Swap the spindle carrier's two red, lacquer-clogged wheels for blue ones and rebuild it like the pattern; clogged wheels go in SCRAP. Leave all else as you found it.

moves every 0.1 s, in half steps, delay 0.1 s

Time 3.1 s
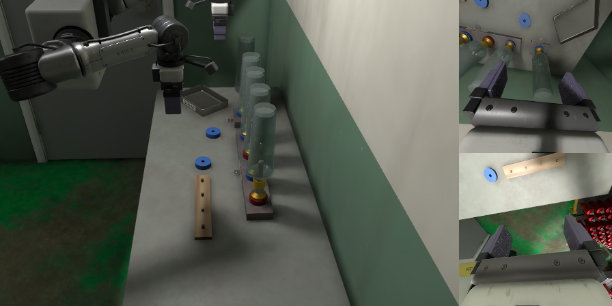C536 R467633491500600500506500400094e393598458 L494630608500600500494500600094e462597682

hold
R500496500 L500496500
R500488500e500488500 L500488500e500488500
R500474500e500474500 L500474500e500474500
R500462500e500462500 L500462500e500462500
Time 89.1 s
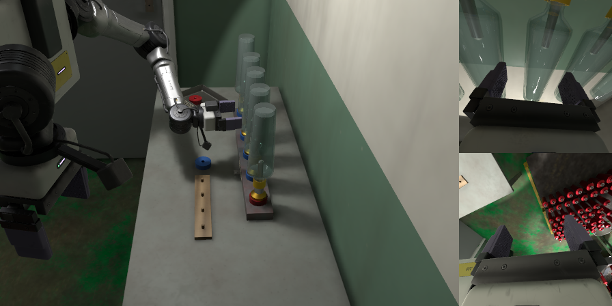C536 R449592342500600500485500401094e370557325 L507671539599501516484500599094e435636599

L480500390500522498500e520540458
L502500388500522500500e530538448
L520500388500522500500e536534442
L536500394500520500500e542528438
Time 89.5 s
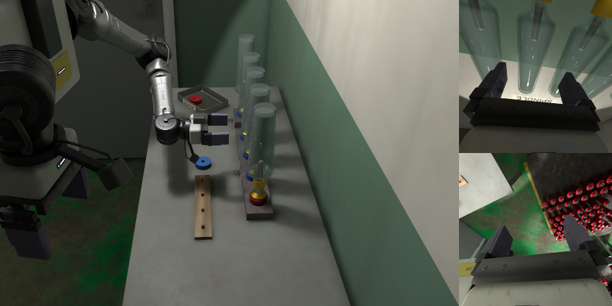C536 R449592342500600500485500401094e370557325 L503671519600500502498500600094e438642592

L550498402500518500500e546522438
L568498416500512500500e548514436
L582500434500506500500e546508438
L582500458e540500452
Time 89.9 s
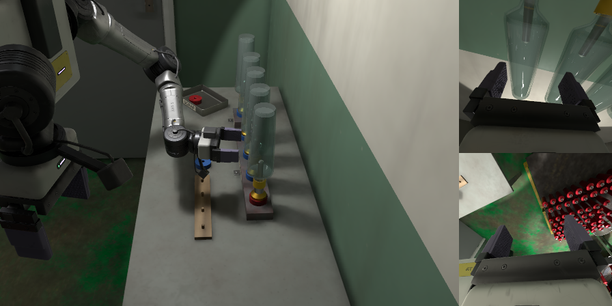C536 R449592342500600500485500401094e370557325 L514671498600500490510500600094e448647578

L572500482e532494468
L550500496
L528500500500500502460
L512500500500500502460
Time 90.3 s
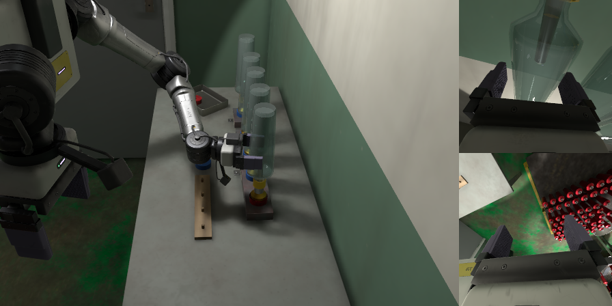C536 R449592342500600500485500401094e370557325 L529671491599499489511500599094e455647569

L504500502500500500460
hold
L500502502500500500460
L500500500500500500460
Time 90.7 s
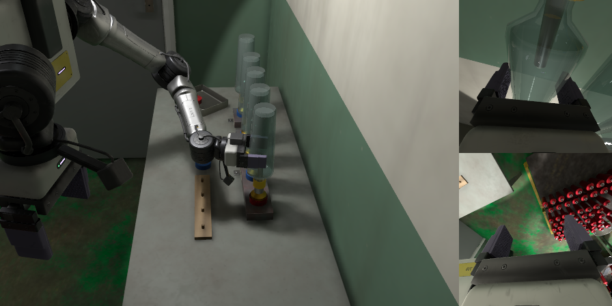C536 R449592342500600500485500401094e370557325 L530671491599500489511500599077e456647569

L500502500500500500490
L500502500500500500490
L500502500500500500490
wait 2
L500478500
L500448500
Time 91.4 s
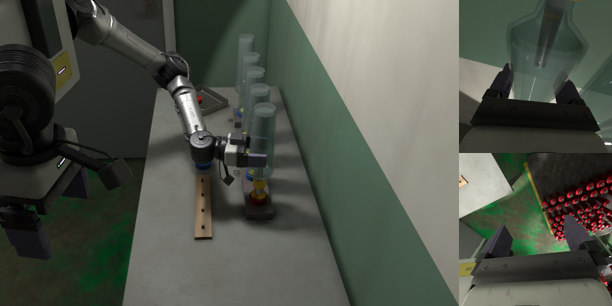C536 R449592342500600500485500401094e370557325 L530671491599500489511500599073e456647569

L502410500e518466522
L502386500e524454524
L500386498506502498500e526454522
L496400492516504496500e524458516
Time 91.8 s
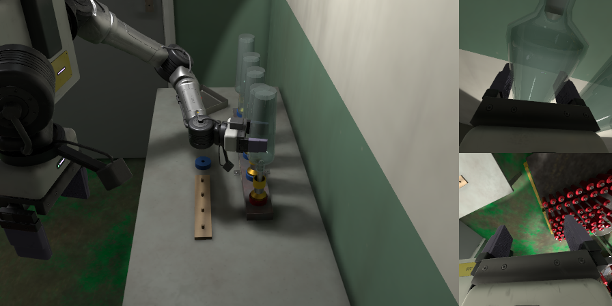C536 R449592342500600500485500401094e370557325 L530655491599500489511500599073e459641573

L486416478538510494500e528454508
L478426464560514490500e534448502
L474454450576518484500e538452490
L470484440582520480500e536462480
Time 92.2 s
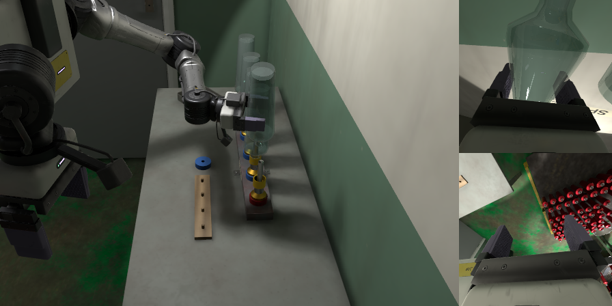C536 R449592342500600500485500401094e370557325 L526635486598500481518465592073e467628574

L470512438584522476500e532470474
L474528440582522474500e530474470
L478540446582520470500e526480468
L480546450580520468500e526480466
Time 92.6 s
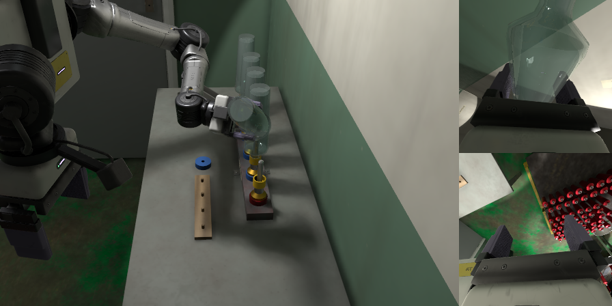C536 R449592342500600500485500401094e370557325 L520639473594500465518414548073e473622568

L482550454578522464500e524482466
L484552454578522462500e524482462
L484554456576520458500e522486458
L484556458574520456500e522484454
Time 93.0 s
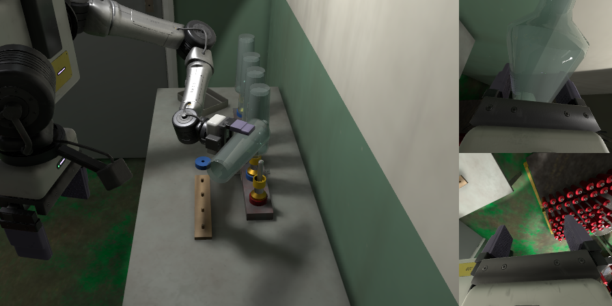C536 R449592342500600500485500401094e370557325 L516649464588499452497400496073e477619562

L486558462572520452500e520488452
L488558464570522450500e520486448
L488558464568522448500e512500450
L488558464566520444500e502518460
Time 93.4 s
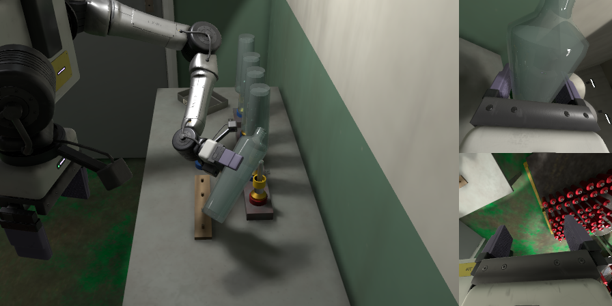C536 R449592342500600500485500401094e370557325 L513663455578499437454430445073e483616549

L488564466562520444500e490540472
L488568466556518446500e482552478
L490566470544514456500e484548470
L490564474530510468500e482546470
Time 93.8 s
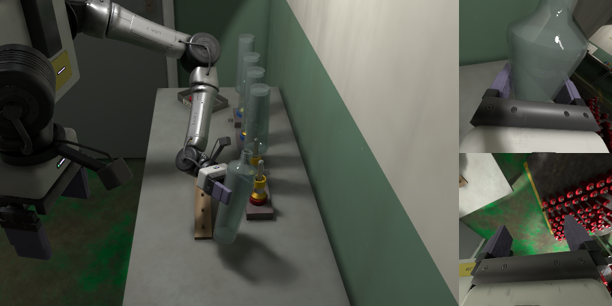C536 R449592342500600500485500401094e370557325 L511675448569500427429478433073e481623544

L494550482516506484500e480544482
L498538492506502494500e484532490
L500522498e490520494
L502512500
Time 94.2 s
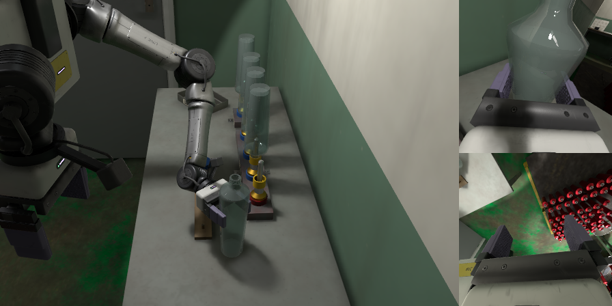C536 R449592342500600500485500401094e370557325 L509687444565500424424500435073e477632539

hold
hold
hold
L500498500500500500500
hold
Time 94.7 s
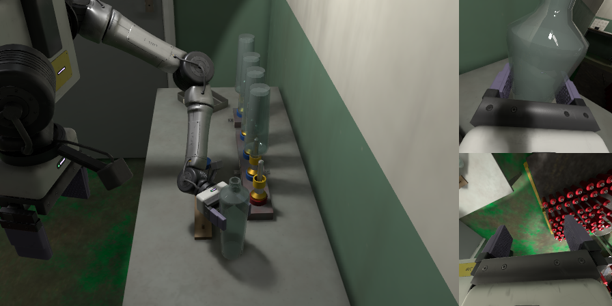C536 R449592342500600500485500401094e370557325 L509688443565500424424500435073e476633539

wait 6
L500500500500500500514
hold
hold
hold
hold
hold
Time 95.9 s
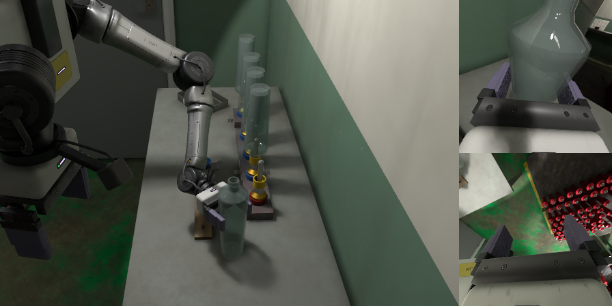C536 R449592342500600500485500401094e370557325 L509688443565499424424500435085e476633539

L496502504
L484502520
L468504540
L452502566500496502500
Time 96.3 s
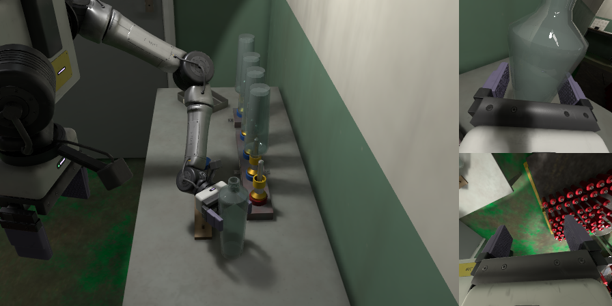C536 R449592342500600500485500401094e370557325 L508688445565500424424500435087e476633541

L448498586500488500460e484500572
L466494600500478500460e480498576
L494490604500470500460e478496572
L528488602500468500500e480492566
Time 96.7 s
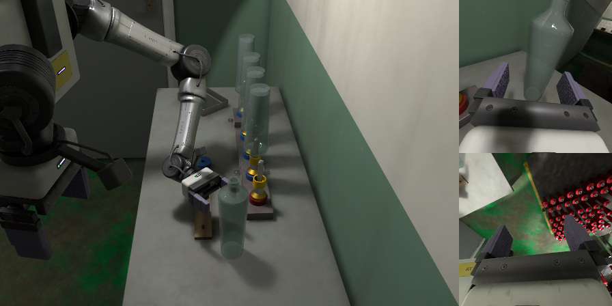C536 R449592342500600500485500401094e370557325 L499688462571500430430500429087e473633555

L554486598500466498460e484488554
L572486592500466498468e490484542
L580488580500468500500e494484530
L584490562498474500500e500486516
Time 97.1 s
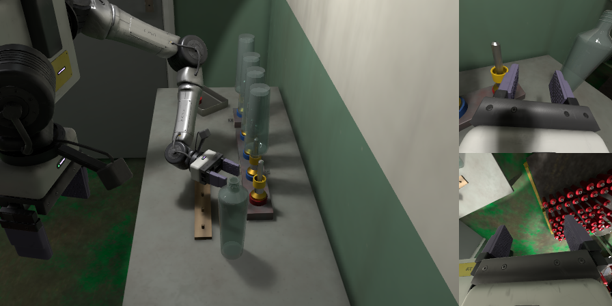C536 R449592342500600500485500401094e370557325 L508686483586500449449501414052e469631567

L582492540500482500500e508488500
L574496510500490500500e514492482
L562500488
L540500482
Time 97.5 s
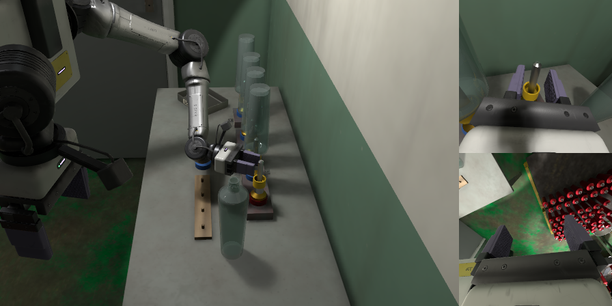C536 R449592342500600500485500401094e370557325 L527684492593500462462500407038e471628566

L520500490500500500462
L508500496
L504500500
L502500498
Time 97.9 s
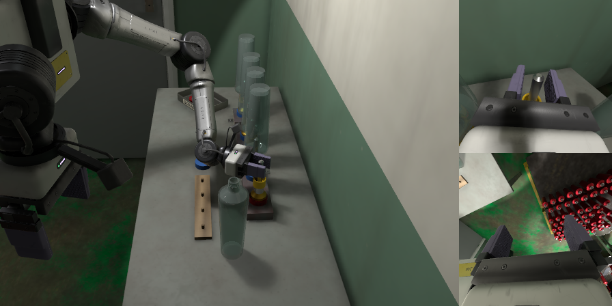C536 R449592342500600500485500401094e370557325 L532684490593500462462500407038e472628564

hold
hold
hold
hold
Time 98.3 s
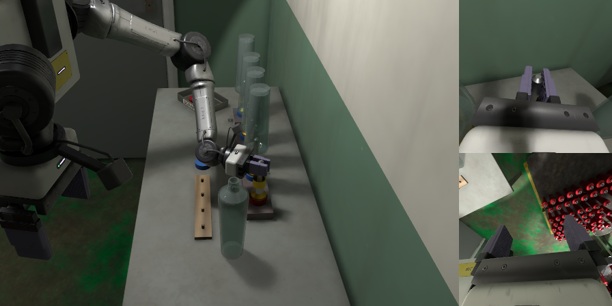C536 R449592342500600500485500401094e370557325 L532684489593500462462500407015e472628564

hold
L502500504500484500500
L502500508500468500500
L502500510500460500500
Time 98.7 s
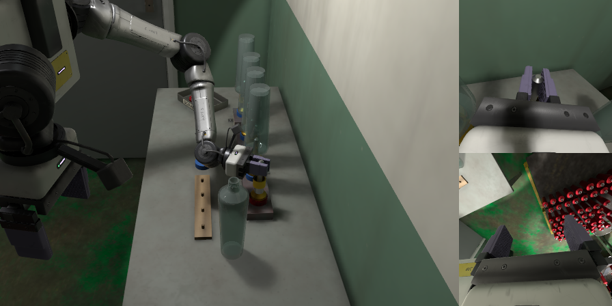C536 R449592342500600500485500401094e370557325 L532684490595500469469500405015e472629564

L502500508500462500500
L502500508500462500500e500522466
L502500508500460500500e500520462
L502500508500460500500e498524460
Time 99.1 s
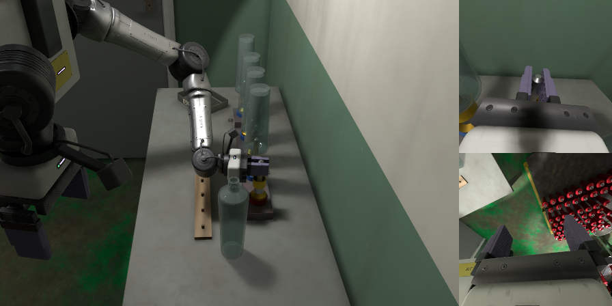C536 R449592342500600500485500401094e370557325 L532684491600500496496500400015e471634558

L500500508500462500500e496524460
L500500508500462500500
L500500508500464500510
L500500504500476500508
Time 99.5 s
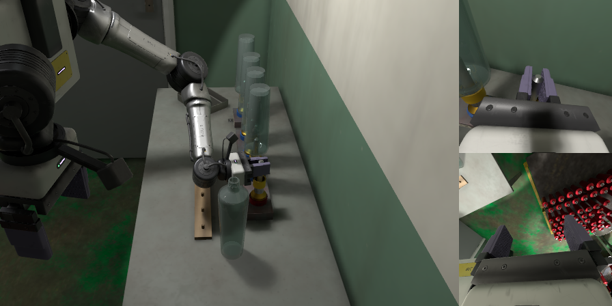C536 R449592342500600500485500401094e370557325 L532684493597500524524500403015e471639550

hold
hold
hold
hold
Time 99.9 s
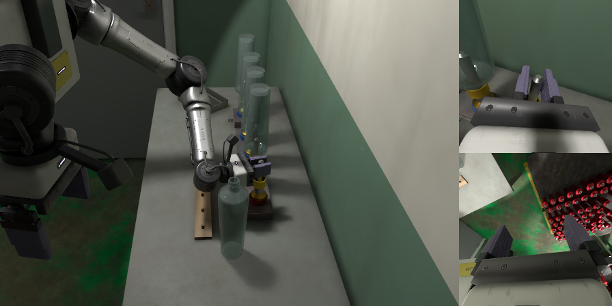C536 R449592342500600500485500401094e370557325 L532684494595500531531500405023e470641546

L498500502
L496500514500504500500
L496500524500508500500
L508500522500510500500
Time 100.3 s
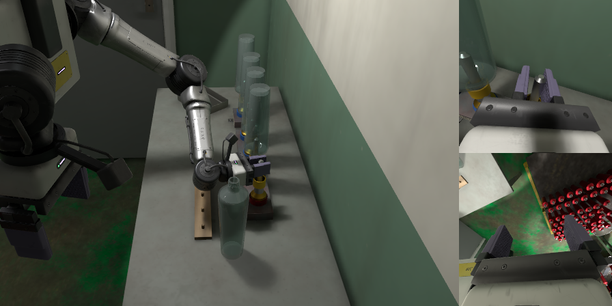C536 R449592342500600500485500401094e370557325 L532684494596500528528500404024e470640548

L520500522500508500500
L532500524500508500500
L538498520502508500500
L534498494502508500500
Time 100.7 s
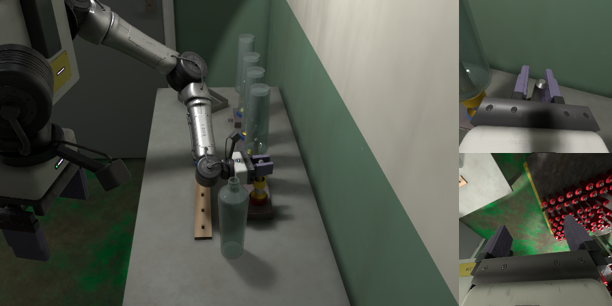C536 R449592341500600500485500401094e370557325 L535684495598500521521500402025e470639551

L520500468500508500500
L490500460500510500500
L460500470500510500500e500498502
L442500472498512500500e498500510
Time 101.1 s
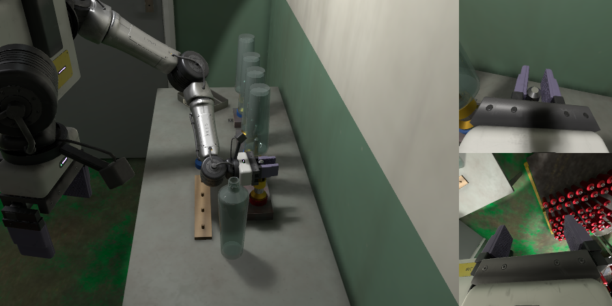C536 R450593343500600500485500401094e370557325 L537684492599500515515501401024e471638549

L442500478498510500500
L458502504500510500500
L480502530500510500500
L514500534500510500500
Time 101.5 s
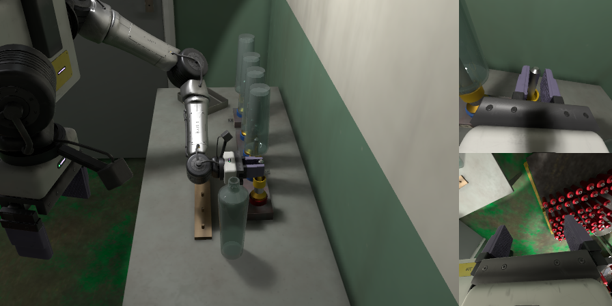C536 R449592342500600500485500401094e370557325 L528684492600500507507500400023e470638554

L544498522500510500500
L560498518500508498500
L560498512500506498500
L542498486500506500500e514490476
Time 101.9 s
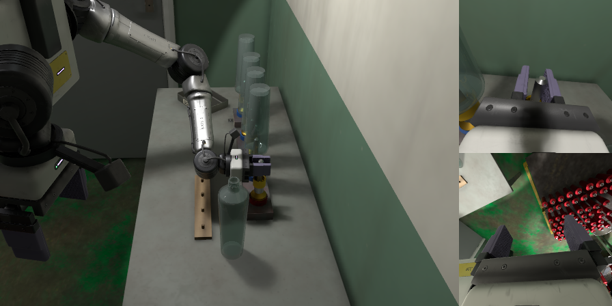C536 R449592341500600500485500401094e370557325 L535684493600500498498500400025e471635557

L516498464500508500500
L482498464500510500500
L452502480500510502500
L436502484500510502500
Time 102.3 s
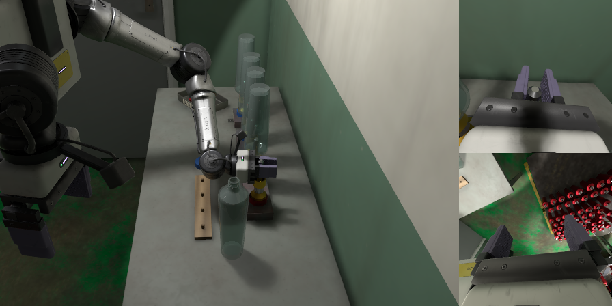C536 R450593343500600500485500401094e370557325 L535684490600500492492500400024e472634555

L438504492500510500500
L462504514500512500500
L490502534500512500500e496480540
L522500530500510500500
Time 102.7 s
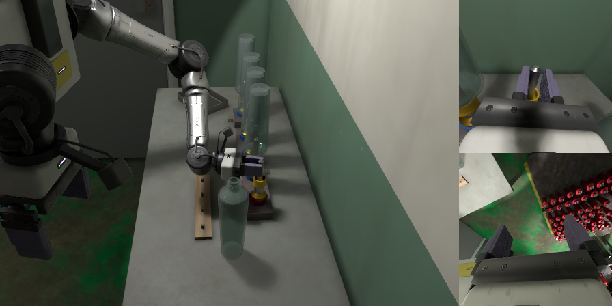C536 R449592342500600500485500401094e370557325 L528684492599500485485500401023e470634561

L548498510500508500500
L562498504500506498500
L562496498500506498500
L536496480500506500500
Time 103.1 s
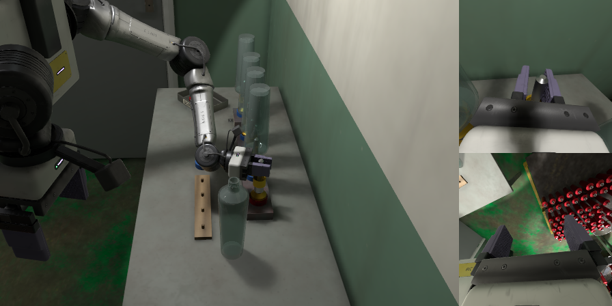C536 R449592341500600500485500401094e370557325 L535684491597500477477500403024e472631562

L508496462500508500500
L482498466500510500500e508498486
L468502484500510500500
L460502490500512502500
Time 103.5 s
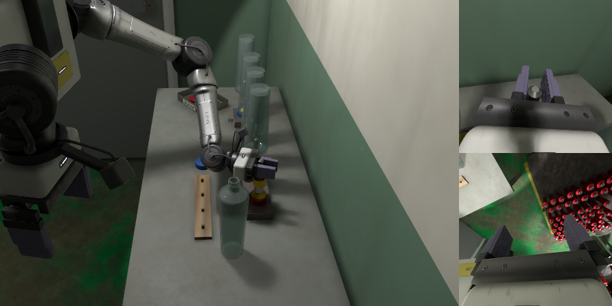C536 R450593342500600500485500401094e370557325 L536684487596499470470500404025e473630559

L460504494500510502500
L474504502500510500500
L488504508500510500500
L496502506
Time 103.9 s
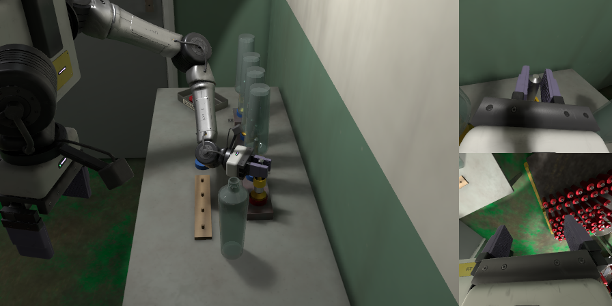C536 R449592342500600500485500401094e370557325 L532684488593500463463500407023e473628563

L500500504500502500477
L502500504
hold
hold
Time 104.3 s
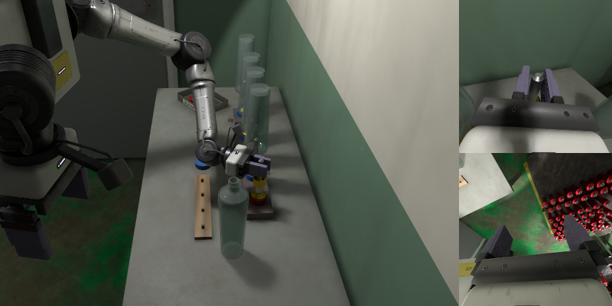C536 R449592342500600500485500401094e370557325 L532684489592500462462500408023e472628564

hold
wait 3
L500500500500500500510
L500500500500500500508
hold
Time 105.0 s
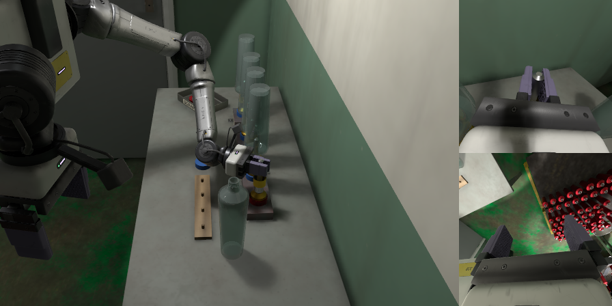C536 R449592342500600500485500401094e370557325 L532684489593500462462500407015e472628564

hold
hold
hold
L504498508
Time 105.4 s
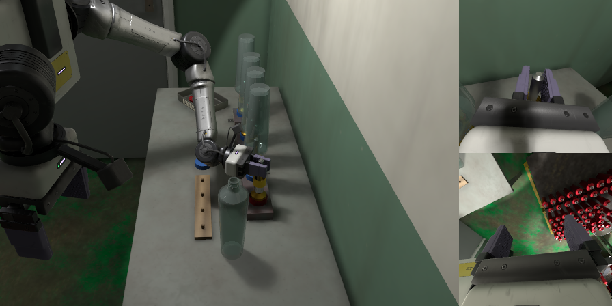C536 R449592342500600500485500401094e370557325 L532684489593500462462500407023e472628564

L508498520
L516500520
L528500512
L526500496
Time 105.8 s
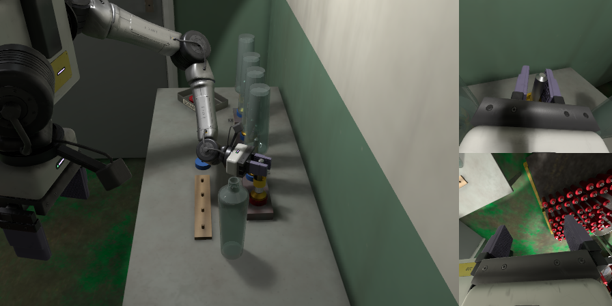C536 R449592341500600500485500401094e370557325 L533684490592500461461500408025e472628565

L510498472e510506470
L490498468
L472500480
L470502500
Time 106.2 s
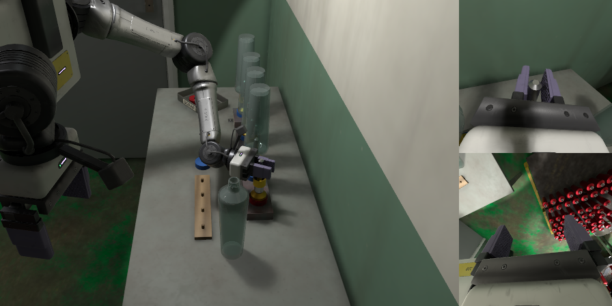C536 R450592342500600500485500401094e370557325 L535684487593500463463500407024e473628561

L480502510
L492502510
L500502506
L502500506500498500477
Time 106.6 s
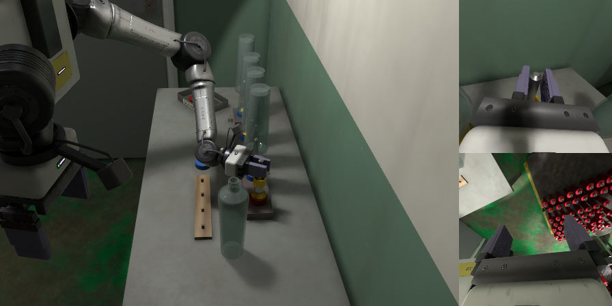C536 R449592342500600500485500401094e370557325 L532684489592500462462500408023e472628564

L502500504
L500500502500500500500
hold
hold
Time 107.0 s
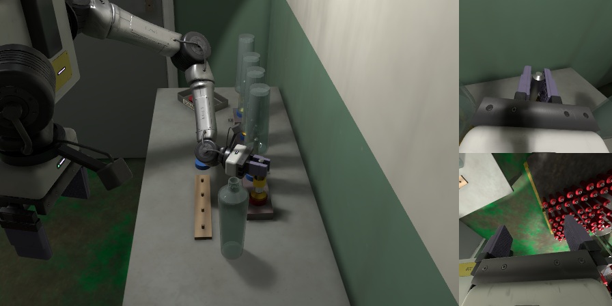C536 R449592342500600500485500401094e370557325 L532684489593500463463500407016e472628564

hold
hold
L502498504500484500500
L504496506500468500500
L504494508500462500500
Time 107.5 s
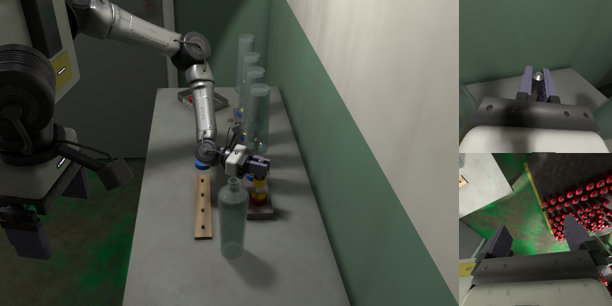C536 R449592342500600500485500401094e370557325 L532684490594500466466500406015e472629564

L502492508500464500500e500518470
L502492508500464500500e502516468
L502498506500462500500
L500500508500462500500
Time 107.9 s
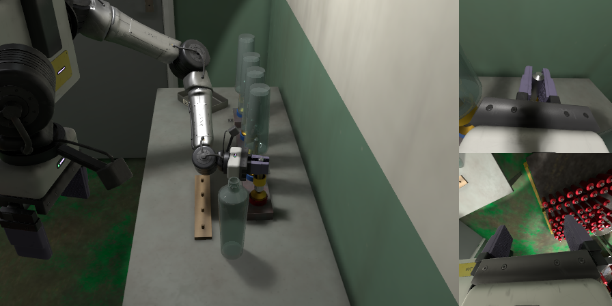C536 R449592342500600500485500401094e370557325 L532683491600500493493500400015e472633558

L500498508500462498500
L500498506500462498500
L500500506500466500500
L500498504498478500500
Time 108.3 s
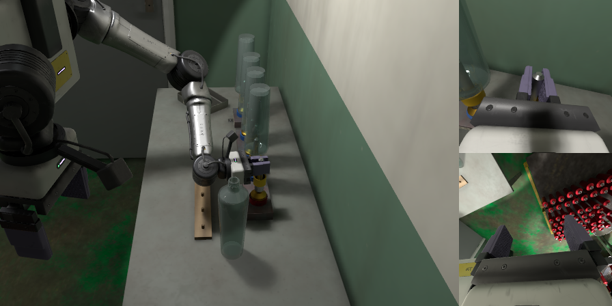C536 R449592342500600500485500401094e370557325 L532683493597500525525500403015e470640548

hold
hold
L500500500
hold
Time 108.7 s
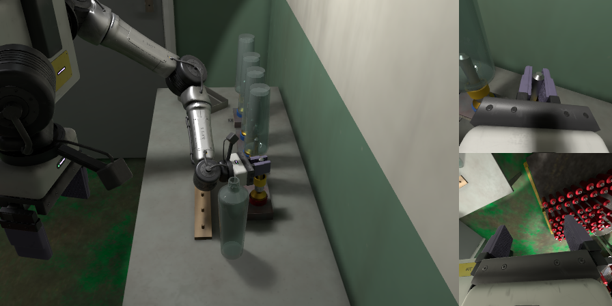C536 R449592342500600500485500401094e370557325 L532683494595500531531500405015e470641547

hold
L500486500
L496478496
L480486484500504500500
L460502468502510500500
